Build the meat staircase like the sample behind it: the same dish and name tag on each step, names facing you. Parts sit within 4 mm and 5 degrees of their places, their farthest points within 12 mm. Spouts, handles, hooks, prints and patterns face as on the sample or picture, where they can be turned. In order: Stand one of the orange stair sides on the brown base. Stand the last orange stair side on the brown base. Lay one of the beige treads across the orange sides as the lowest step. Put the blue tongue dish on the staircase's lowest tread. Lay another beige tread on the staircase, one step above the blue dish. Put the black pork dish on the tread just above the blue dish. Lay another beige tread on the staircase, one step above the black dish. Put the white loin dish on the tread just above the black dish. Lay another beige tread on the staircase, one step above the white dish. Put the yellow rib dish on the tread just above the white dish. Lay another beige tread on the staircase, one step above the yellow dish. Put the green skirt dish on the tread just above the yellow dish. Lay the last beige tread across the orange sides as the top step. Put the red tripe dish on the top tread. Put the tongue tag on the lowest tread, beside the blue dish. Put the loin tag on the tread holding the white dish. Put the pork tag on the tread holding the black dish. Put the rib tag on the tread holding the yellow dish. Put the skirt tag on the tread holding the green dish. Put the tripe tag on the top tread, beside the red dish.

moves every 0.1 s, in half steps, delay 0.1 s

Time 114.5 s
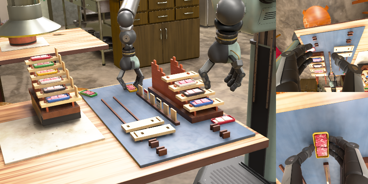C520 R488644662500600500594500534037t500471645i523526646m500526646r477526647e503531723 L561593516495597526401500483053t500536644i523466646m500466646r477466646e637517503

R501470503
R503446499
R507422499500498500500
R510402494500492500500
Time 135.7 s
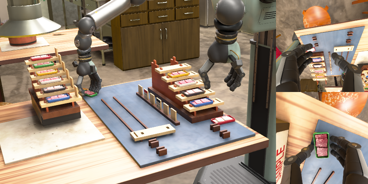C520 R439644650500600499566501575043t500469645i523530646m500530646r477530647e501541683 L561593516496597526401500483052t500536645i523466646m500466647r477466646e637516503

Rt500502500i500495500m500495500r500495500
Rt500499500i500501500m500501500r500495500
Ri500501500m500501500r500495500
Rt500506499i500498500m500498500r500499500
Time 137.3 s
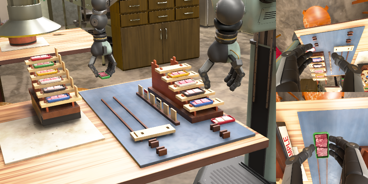C520 R460620647498600500592502539036t500472645i523526646m500526646r477525647e500523706 L561593516496597526401500483052t500536645i523466646m500466647r477466646e637516503

R591446488499554497500e511452519
R593450489501556498500e512452513
R593452489501556498500e513450502
R596454488499558497500e513456502
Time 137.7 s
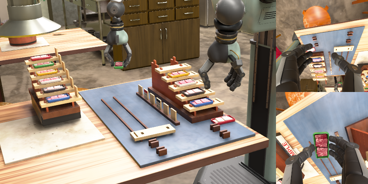C520 R479609644499600500600501499036t500472645i523526646m500526646r477525647e502512711 L561593516496597526401500483052t500536645i523466646m500466647r477466646e636516503

R597458486499558497500e513456496
R597462486499558497500e511466488
R598466484501558498500e511462483
R598470484501560498500e510464476
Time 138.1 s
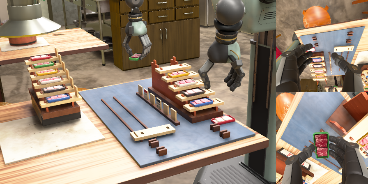C520 R503599641500600500588500452036t500472645i523526646m500526646r477525647e506500710 L561593516496597526401500483052t500536645i523466646m500466647r477466646e636516503

R599478485498560499500e506476474
R598490482498560499500e500490469
R591510483499558497500e493508456
R579534486499550497500e488520449
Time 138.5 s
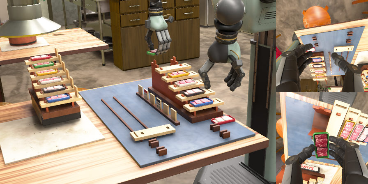C520 R522595638499600500563500422036t500472645i523526646m500526646r477525647e507496705 L561593516496597526401500483052t500536645i523466646m500466647r477466646e636516503

R555548492498534499500
R530550499500518500500
R511534501
R502514501498502499500
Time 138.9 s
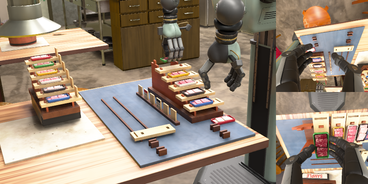C520 R534605635500600500541500409036t500472645i523526646m500526646r477525647e504502696 L561593516496597526401500483052t500536645i523466646m500466647r477466646e636516503

hold
hold
hold
R501500503501500498500 L501498503
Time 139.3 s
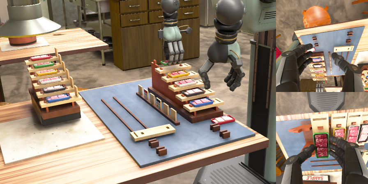C520 R534607635500600500540500408036t500472645i523526646m500526646r477525647e504503695 L561593516496597525401500483052t500536645i523466646m500466647r477466646e636516503

R501504503
R501506503503500499500
R501506503504502497500
R501508503
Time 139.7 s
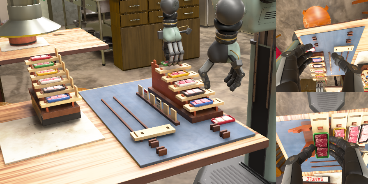C520 R534607635501600501540500408036t500472645i523526646m500526646r477525647e503504695 L561593516496597526401500483052t500536645i523466646m500466647r477466646e636516503

R501510503
R501510503
R501510503
R501508503
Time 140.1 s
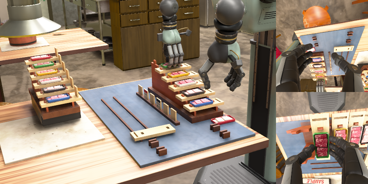C520 R534610635502600502539501408036t500472645i523526646m500526646r477525647e503506694 L561593516496597526401500483052t500536645i523466646m500466647r477466646e636516503

R501504503
hold
hold
R501500503t500507498i500496499m500496499r500496499 Lt500502500i500498500m500498500r500498500
Rt500501500i500499500m500499500r500499500
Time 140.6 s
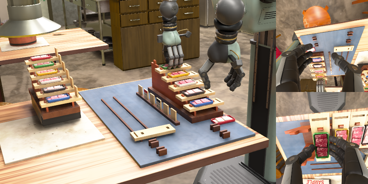C520 R534611635502600502539501408036t500472645i523526646m500526646r477525646e503506694 L561593516496597526401500483052t500536645i523466646m500466647r477466646e636516503

Rt500499500i500501500m500501500r500501500
hold
Rt500500499i500501500m500501500r500502500
Rt500499500i500502500m500502500r500502500
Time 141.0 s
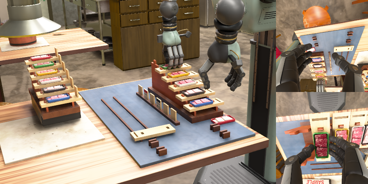C520 R534611635502600502539501408040t500470645i523528647m500527647r477526646e503507694 L561593516496597526401500483056t500538645i523464646m500464647r477464646e636516503

Rt500496500i500504500m500504500r500506500
Rr500505500
Rt500497500m500503500
Rt500499500m500502500
R501492503
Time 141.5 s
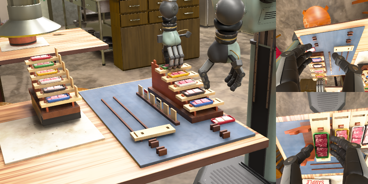C520 R534611635502600502539501408046t500467645i523531647m500531647r477531646e503507694 L561593516496597526401500483056t500538645i523464646m500464647r477464646e636516503

R501476503
R494460513499490502500 L497500505500494500500
R477456533498472504500 L487506512497484501500
R461460552496458507500e514470579 L474516521496472500500
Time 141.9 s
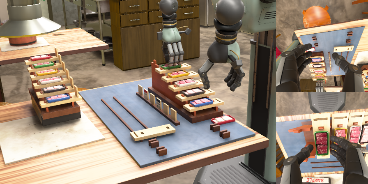C520 R533607636502600502541501409047t500467645i523531647m500532647r477532646e503504696 L560593516495597526402500482056t500538645i523464646m500464647r477464646e636516503

R452468565495448506500e520476598 L461524529495458497500
R446474571495442506500 L450532533493448496500
R443480572495440506500 L442538536491440496500
R443484572493440505500 L439540537491436496500e435494505
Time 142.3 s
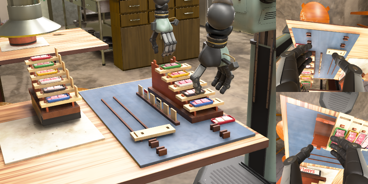C520 R523599648497600497571500430047t500467645i523531647m500532647r477532646e508499717 L552599521490598519411500454056t500538645i523464646m500464647r477464646e631517503

R443486570493440505500 L439540537493434496500e426494510
R443488570491438504500 L440542539494434495500
R444490571491438504500 L440542539495434493500
R442490571491438504500 L439544537495434493500
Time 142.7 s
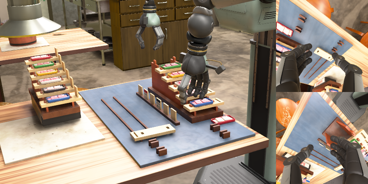C520 R509596665497599488596500474047t500467645i523531647m500532647r477532646e519508747 L537610530489599507448500415056t500538645i523464646m500464647r477464646e610516506

R443490568492438503500 L440544535497436492500
R444490566491438500500e536524545 L443546534499436493500
R444492566492438498500 L442548536499436493500
R445492564492440498500 L445548533500438491500e410530549
